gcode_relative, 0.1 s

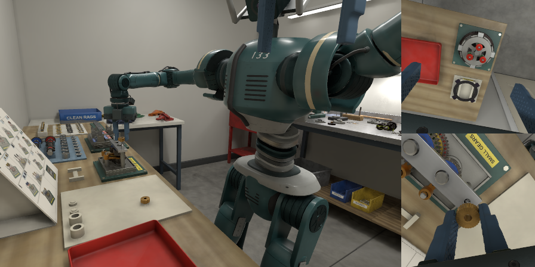R 366 -400 149, 0 0 -100, -87 49 0, 27. L 289 300 433, 0 0 -100, 0 100 0, 110. Base. Camera 564 515 379, -50 -83 -23, -86 51 3

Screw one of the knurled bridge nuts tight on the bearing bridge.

T1 G91 G1 X-0.1 Y-0.1 Z-3.1 A0.0 B0.0 C0.0 S0.5
